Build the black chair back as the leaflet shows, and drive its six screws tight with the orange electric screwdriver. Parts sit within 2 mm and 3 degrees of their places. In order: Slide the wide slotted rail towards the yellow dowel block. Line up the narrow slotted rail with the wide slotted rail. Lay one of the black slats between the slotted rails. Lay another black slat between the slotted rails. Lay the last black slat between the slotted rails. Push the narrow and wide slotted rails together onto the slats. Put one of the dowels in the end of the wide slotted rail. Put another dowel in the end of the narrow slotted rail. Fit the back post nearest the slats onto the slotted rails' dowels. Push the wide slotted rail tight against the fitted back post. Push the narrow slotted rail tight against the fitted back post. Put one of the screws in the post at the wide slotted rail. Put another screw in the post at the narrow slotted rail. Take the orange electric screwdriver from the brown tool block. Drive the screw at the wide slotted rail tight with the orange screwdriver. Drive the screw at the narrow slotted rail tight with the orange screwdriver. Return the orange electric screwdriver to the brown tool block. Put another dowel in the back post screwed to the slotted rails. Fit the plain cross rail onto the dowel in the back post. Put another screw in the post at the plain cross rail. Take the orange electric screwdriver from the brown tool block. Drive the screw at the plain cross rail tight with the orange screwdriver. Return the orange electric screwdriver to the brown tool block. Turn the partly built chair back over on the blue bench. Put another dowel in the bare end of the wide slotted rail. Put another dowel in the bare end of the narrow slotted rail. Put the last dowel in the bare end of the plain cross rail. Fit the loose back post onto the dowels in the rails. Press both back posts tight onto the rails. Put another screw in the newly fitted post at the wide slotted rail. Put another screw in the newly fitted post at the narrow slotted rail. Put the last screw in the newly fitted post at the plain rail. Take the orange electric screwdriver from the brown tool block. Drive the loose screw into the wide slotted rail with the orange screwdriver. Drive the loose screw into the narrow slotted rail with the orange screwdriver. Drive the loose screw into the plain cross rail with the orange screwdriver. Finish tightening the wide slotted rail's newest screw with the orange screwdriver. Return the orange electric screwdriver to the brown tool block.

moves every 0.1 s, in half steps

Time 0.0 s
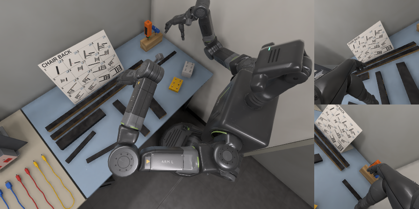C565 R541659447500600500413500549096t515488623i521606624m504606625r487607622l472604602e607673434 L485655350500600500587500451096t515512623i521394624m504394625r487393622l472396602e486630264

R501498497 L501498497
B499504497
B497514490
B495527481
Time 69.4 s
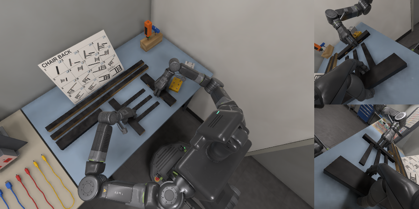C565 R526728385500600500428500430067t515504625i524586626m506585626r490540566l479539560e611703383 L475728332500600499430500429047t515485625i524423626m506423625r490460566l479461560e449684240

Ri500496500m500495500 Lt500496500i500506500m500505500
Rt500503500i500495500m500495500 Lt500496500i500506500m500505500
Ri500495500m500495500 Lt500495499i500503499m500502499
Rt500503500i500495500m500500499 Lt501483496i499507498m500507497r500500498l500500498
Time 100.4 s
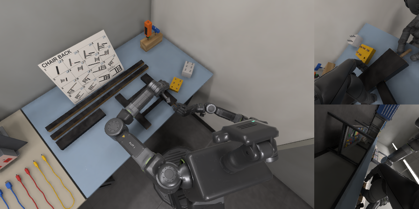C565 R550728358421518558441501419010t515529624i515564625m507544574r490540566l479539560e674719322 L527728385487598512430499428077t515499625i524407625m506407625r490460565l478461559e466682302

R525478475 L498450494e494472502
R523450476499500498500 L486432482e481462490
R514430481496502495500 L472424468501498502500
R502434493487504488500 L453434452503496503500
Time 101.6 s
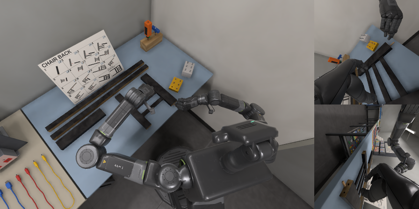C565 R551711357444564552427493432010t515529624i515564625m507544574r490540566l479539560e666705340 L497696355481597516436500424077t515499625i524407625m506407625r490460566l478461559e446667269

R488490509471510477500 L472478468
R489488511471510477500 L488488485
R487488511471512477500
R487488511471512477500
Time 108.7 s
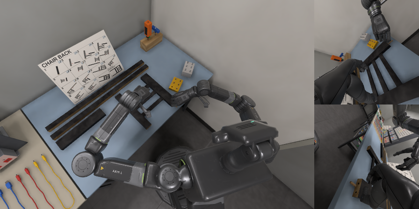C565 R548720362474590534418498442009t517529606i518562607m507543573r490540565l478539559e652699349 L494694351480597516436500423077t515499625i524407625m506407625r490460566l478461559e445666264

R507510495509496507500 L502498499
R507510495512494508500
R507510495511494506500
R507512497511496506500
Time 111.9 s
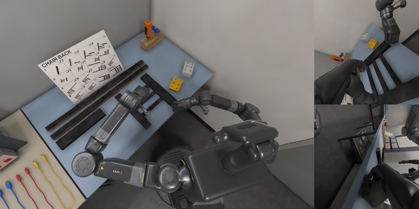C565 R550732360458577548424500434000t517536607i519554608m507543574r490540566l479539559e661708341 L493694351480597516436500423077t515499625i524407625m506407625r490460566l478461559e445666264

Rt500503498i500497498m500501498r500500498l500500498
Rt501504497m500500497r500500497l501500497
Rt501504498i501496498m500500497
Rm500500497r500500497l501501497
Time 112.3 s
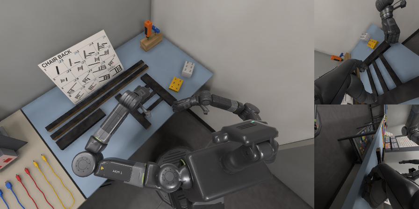C565 R550732360458577548424500434000t517536606i519554607m507543571r490540564l479539557e662708341 L494694351480597516436500423077t515499625i524407625m506407625r490460566l478461559e445666264

Rm500500497r500500497
Rm500500497l500500498
Rm500500497r500500497l500500498
R503496497501498502500 L511502506
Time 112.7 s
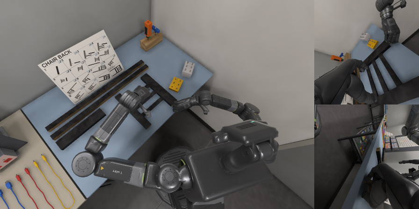C565 R550732360458577549425500434000t517536606i519554607m507544567r490540560l479540554e661708341 L494694351480597516436500423077t515499625i524407625m506407625r490460566l478461559e445666264

R504488490501492502500m500500497r500501497l500501498 L526512522499502498500e505500528
R503484486501490502500t500503499i500497499m500500497l500501498 L542526539499504498500
R502488488502490499500t500502499i500498499m500501498 L556534553497504497500
R501496491500492500500m500501501r500501500l500500501 L563540561497504497500
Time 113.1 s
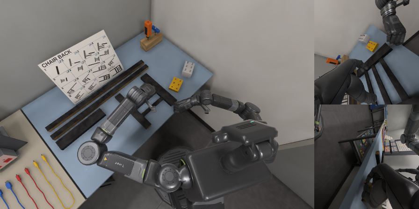C565 R551730358455576547428500430000t517536606i519554607m507544564r490541558l478541552e662707342 L501699359482597515435500424077t515499625i524407625m506407625r490460566l478461559e447668274

Ri500498499m500500502r500501501 L566542564497506497500
R503498497m500500503r500501502 L566540564499506496500
L566540562499504496500
L566542562499504496500
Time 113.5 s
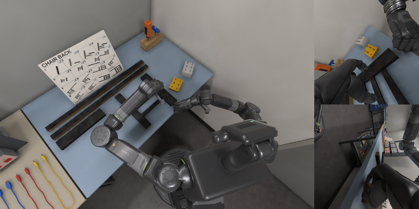C565 R551730358454576545430500429000t517536606i519554607m507544567r490542560l478541553e662707342 L517709374485598513432499427077t515499625i524407625m506407625r490460566l478461559e455673291

Rl501499501 L563540561499504496500e549516569
L553534552499504498500
L538522536499504498500
L523512521
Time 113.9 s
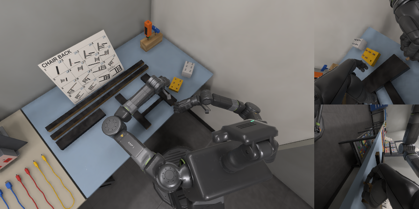C565 R551730358454576545430500429000t517536606i519554607m507544567r490542560l479540554e662707341 L527716384487599511430499429077t515499625i524407625m506407625r490460566l478461559e465676302

L509502507
hold
hold
L499498498
hold
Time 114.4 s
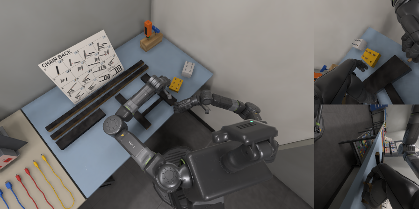C565 R551730358454576545430500429000t517536606i519554607m507544567r490542560l479540554e662707341 L527716384487599512430499429077t515499625i524407625m506407625r490460566l478461559e466676303

R499498498 L497498499
L497498499
R499498498
hold
hold
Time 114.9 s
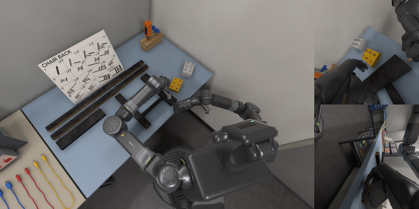C565 R551730358454576545430500429000t517536606i519554607m507544567r490542560l479540554e662707342 L527717385487599512430499429077t515499625i524407625m506407625r490460566l478461559e465676303

R498498501499502496500 L501516497
R496496501495502493500 L501534497
R494496502493502492500 L499544498
R494496502493502492500 L502538499
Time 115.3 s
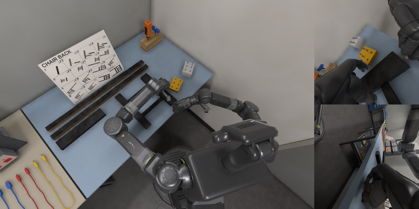C565 R550730358458580543429500430000t517536606i519554607m507544567r490542560l479540554e660706343 L527724385487599511430499429077t515499625i524407625m506407625r490460566l478461559e466679303

R496496500493502494500 L502530499
R498496501493502494500 L501522497t500498500i500503500m500503500
R498498501495502493500 L501510497t500496500i500505500m500505500
R496496501496502495500
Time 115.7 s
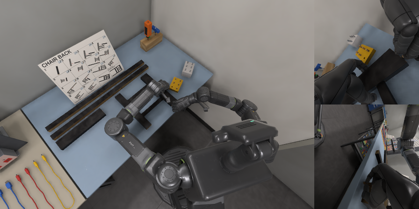C565 R549730359462584540428501431000t517536606i519554607m507544567r490542560l479540554e657705345 L527728385487599512430499429071t515497625i524411625m506411625r490460566l478461559e466682302

Lt500496500i500505500m500505500
Lt500496500i500505500m500505500
R501498497 Lt500496500i500505500m500505500
R501498497500500500500 Lt500496500i500505500m500505500
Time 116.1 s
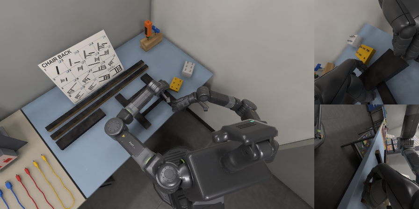C565 R549730359463584539428500431000t517536606i519554607m507544567r490542560l479540554e656704345 L527728385487599512430499429061t515492625i524416625m506416626r490460566l478461559e466682302

L499498498t500496500i500505500m500505500
Lt500496500i500501500m500501500
Lt499500500m500501500
Lt500488499i499506499m500506498r500500499l501499499
Lt501476497i499513499m500513497r500500497l501500497
R498498501 Lt502468494i499517498m500516496
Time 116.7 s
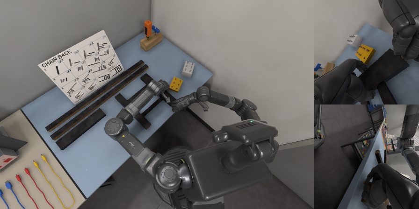C565 R549730359463584539428500431000t517536606i519554607m507544567r490542560l479540554e656704345 L527728385487599512430499429055t515489624i524419625m506419625r490460564l479461558e466682302

R494498502 Lr500500497l501500497
R493498503 Lt502467493i499518497m500517496r500500497l501500497
R493498503
R495498504r500499501 Lr500500497l500500498
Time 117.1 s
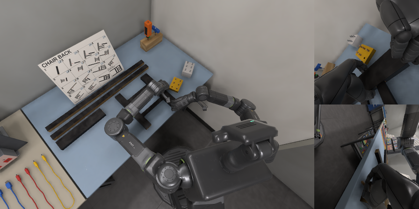C565 R548730360463584539428500431000t518538605i519553607m507544567r490542560l479540554e655704346 L527728385487599512430499429054t515488624i524420625m507419625r490460561l479461555e466682302

R495498504t500501500i500499500 Lm499517496r500500497l500500498
Rt500501501i500499501m499499507r500499506l500499505
Rt500503501i500498501
Rt500504501i500501501 Lr500499498l500499499
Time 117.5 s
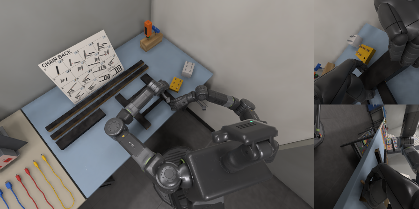C565 R547730360463584539428500431000t517539606i519552608m506543573r490541565l479539559e654704346 L527728385487599512430499429054t515488625i524420625m506419625r490460558l479461553e466682302

Rt500500501i500504500 Lt502471495i498516498m500516497r500499499
Rt500492500i499510499 Lt501487499i499507500m500507499
Rt500486502i498511500 Lt500501500i500499500m500499500r500501501l500501501
Rt500487501
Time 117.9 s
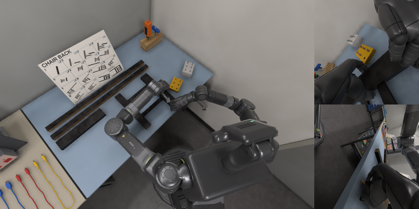C565 R547730360463584539428500431007t517531607i518563608m506543574r490541566l479539559e654704346 L527728385487599512430499429057t515490625i524418626m506418625r491460558l479461552e466682302

Rt500495500 Lt500501500i500498500m500498500
Rt500500499i500501500 Lt500501500i500498500m500498500
Lt500503500i500496500m500496500
Rt500501500 Lt500509500i500491500m500491500r500500502l500500503
Li500491500r500499505
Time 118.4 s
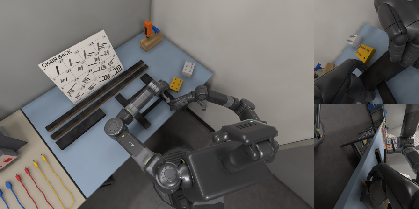C565 R547730360463584539428500431010t517529606i518565608m506543574r490541566l479539559e654704346 L527728385487599512430499429066t515494625i524413626m506413625r491461559l478461554e466682302

Lt500505500i500494500r500500505l501501503
Ll501500502
Lr500500502
Lr500500502l500500502
hold
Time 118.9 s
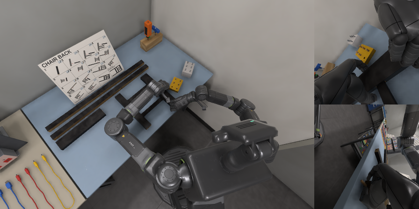C565 R547730360463584539428500431010t517529607i518565608m506543574r490541566l479539559e654704346 L527728385487599512430499429076t515499625i524408626m506408625r491461565l479462558e466682302

Lr499499502
Ll500499501
R508486493 L501480497
R515472483 L501458497
R520448479497502499500 L490436487
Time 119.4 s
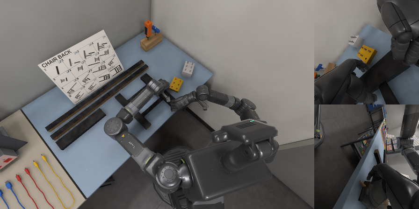C565 R548728360463584539428500431010t517529607i518565608m506543574r490541566l479539559e655703346 L527725385487599512430500429076t515499625i524408626m506408625r490460566l479461559e466680302

R520430481494502496500 L476424471501498502500
R508432493488508492500 L456430455503496503500
R495448504481514486500 L445444442503496503500
R485466512476516482500 L438454436503496503500
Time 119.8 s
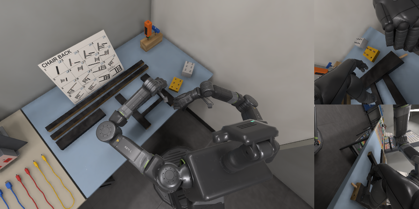C565 R551716357468588535425499434010t517529607i518565608m506543574r490541566l479539559e653697350 L520712378486598513431500428076t515499625i524408626m506408625r490459566l479461559e458675294

R483474516473516481500 L436456435501494504500
R483478516473518481500 L437456434501494504500e459472424
R483480517474518482500 L439456434501496504500
R484482519474518482500 L439454434503496503500
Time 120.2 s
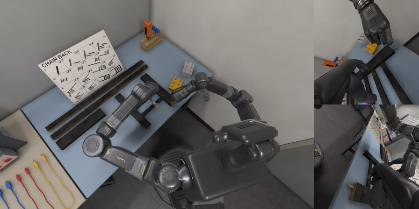C565 R547711360484597520417498445010t517529607i518565608m506543574r490541566l479539559e643691355 L506703365483597515434500425076t515499625i524408626m506408625r490459566l479461559e449669278

R485484517474516482500 L442458435503496503500
R488486513479514485500 L451466448501496504500
R491490510487510490500 L468476463
R497494508491506493500 L484484481
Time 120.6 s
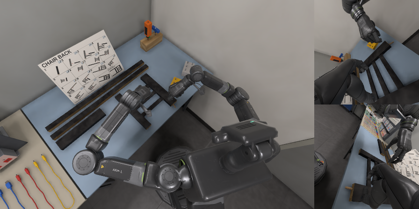C565 R544708363498600504411499455010t517529607i518565608m506543574r490541566l479539559e636687356 L494695352480597517436500423076t515499625i524408626m506408625r490459566l479461559e445666264

R498494505494504496500
R499496503497504497500
hold
R504498499
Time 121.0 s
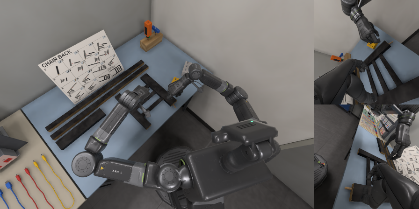C565 R544708364500600500409500458010t517529607i518565608m506543574r490541566l479539559e634686357 L493694351480597516436500423076t515499625i524408626m506408625r490459566l479461559e445666263

R504496499
hold
hold
L504498499
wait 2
R503504497506498504500 L519508514
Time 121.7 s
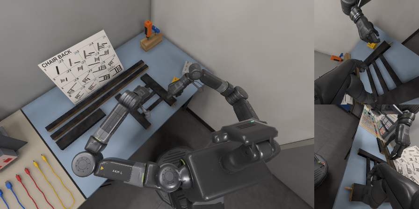C565 R544708364500600500410500457010t517529607i518565608m506543574r490541566l479539559e634686357 L493694351480597516436500423076t515499625i524408626m506408625r490459566l479461559e445666264

R506512493512494508500 L536518531499502498500
R510520492519492514500 L552530548497504497500
R512524491524490518500 L560536558497504497500
R513528489530488520500 L566542564499504496500e530518581
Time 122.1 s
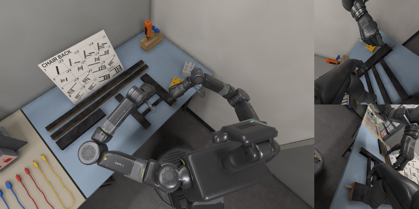C565 R545712363491599513412498452010t517529607i518565608m506543574r490541566l479539559e639690355 L503700361483597514434499425076t515499625i524408626m506408625r490459566l479461559e448669276

R514530486532488520500 L566542564499506498500e534516579
R514530486532488520500 L566540564499506498500
R512530487530488520500 L564540563499504496500
R513530489530486520500 L564540563499504496500
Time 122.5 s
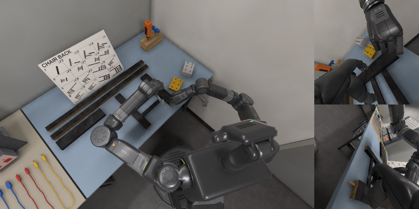C565 R546718361475591533417498444010t517529607i518565608m506543574r490541566l479539559e649698351 L516709374485598513432500427076t515499625i524408626m506408625r490459566l479461559e457674292

R513530489529488519500 L560538558499504496500
R511526489526490518500 L547530544499504498500
R509522490521490515500 L531518529499504498500
R505516491514492509500 L516506513
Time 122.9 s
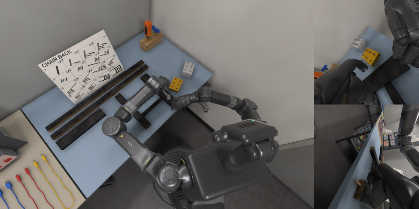C565 R548723360463581546421499438010t517529607i518565608m506543574r490541566l479539559e657704346 L526716383487598512430499429076t515499625i524408626m506408625r490459566l479461559e465677303

R502510495510496504500 L505502502
hold
R501500497501500502500
hold
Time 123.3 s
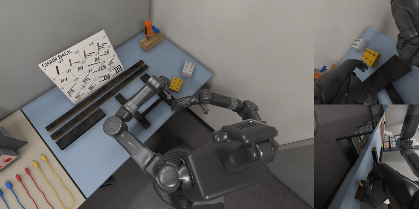C565 R548725359459577549423500436010t517529607i518565608m506543574r490541566l479539559e659705344 L527717384488599512429500429076t515499625i524408626m506408625r490459566l479461559e466678303

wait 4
L499496498
hold
hold
hold
R499512498
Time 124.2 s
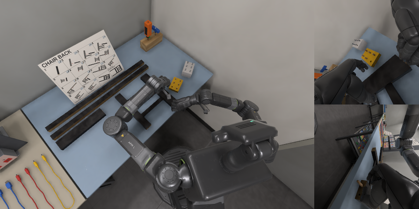C565 R548725359459577549423500436010t517529607i518565608m506543574r490541566l479539559e659705344 L527717384488599512429500429076t515499625i524408626m506408625r490459566l479461559e465678303

R499526498502498499500
R499530498
R502522499
R501512497
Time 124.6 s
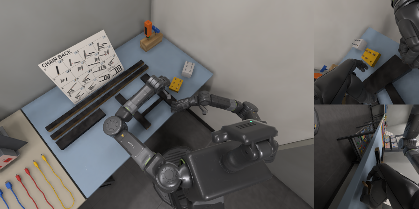C565 R548731359458576549424500435010t517529607i518565608m506543574r490541566l479539559e659707342 L527717384488599512429500429076t515499625i524408626m506408625r490459566l479461559e465678303

hold
hold
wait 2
R500500500
hold
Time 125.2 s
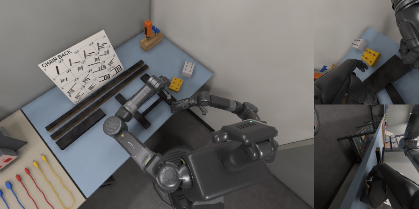C565 R548732360458576549424501435010t517529607i518565608m506543574r490541566l479539559e659707342 L527717384488599512429500429076t515499625i524408626m506408625r490459566l479461559e465678303

R501502497
hold
R501502497
Rt500505500i500495500
R502502499
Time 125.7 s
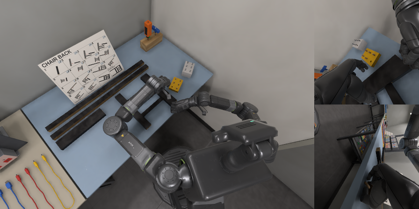C565 R548732359458576549424500435009t517530607i518564608m506543574r490541566l479539559e659708342 L527717384488599512429500429076t515499625i524408626m506408625r490459566l479461559e465678303

Ri501495500
Ri501495500
Ri501495500
Rt500501500i500495500
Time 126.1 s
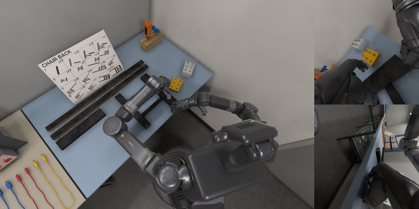C565 R548732359458576549424500435002t517534607i519559608m506543574r490541566l479539559e659708342 L527717384488599512429500429076t515499625i524408626m506408625r490459566l479461559e465678303

R502502499t500502500i500495500
R502500499t500503500i500495500
Rt501503500i501495500
Rt500499500i500499500
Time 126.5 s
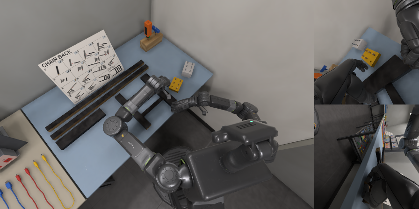C565 R548732359458576549424500435000t517536607i519555608m506543574r490541566l479539559e659708342 L527717384488599512429500429076t515499625i524408626m506408625r490459566l479461559e465678303

Rt501501498i501498498m500501499r500500499
Rt501504497i501496497m500500497r500500497l501501498
hold
Rm500500497r500500497l501500497
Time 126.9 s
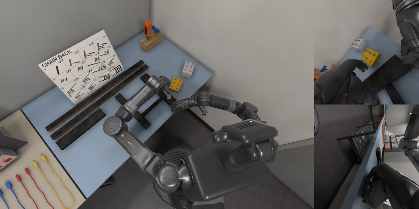C565 R548732359458576549424500435000t518536606i519554607m506543571r490541563l479540557e659708342 L527717384488599512429500429076t515499625i524408626m506408625r490459566l479461559e465678303

Rm500500497r500500497l500500497
Rm500500497
Rm500500497r500500497l500500498
R502500499497498499500m500500497r500500497l500501498 L499508498
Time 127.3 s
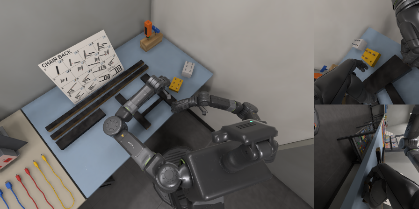C565 R548732359458576549424500435000t518536606i519554607m506543568r490541561l479539555e659708342 L527717384488599512429500429076t515499625i524408626m506408625r490459566l479461559e465678303

R502498499493498494500 L499526498
R502496499489496489500m500500497r500501497l500501498 L499540498
R500494500489494487500i500497499l500501498 L502542499
R500492500489494487500t500502499i500498500m500501498r499501499l500501499 L501536497e501512497
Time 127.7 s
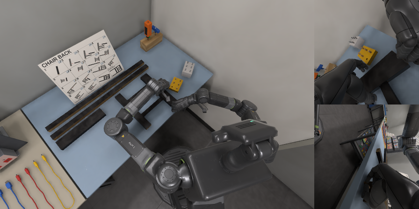C565 R548732359463583542426501433000t518536606i519554607m506543564r490541557l478541552e657705345 L527725384488599512429500429076t515499625i524408626m506408625r490459566l479461559e466681302

R501494497489494487500m500501501r499501501l500500501 L501526497
R501494497489496489500m500500502r500500502 L501514497t500496500i500504500m500505500
R501494497490496491500i500498499m500500503r500500502l501499502
R502494499493498492500 Li500504500m500505500
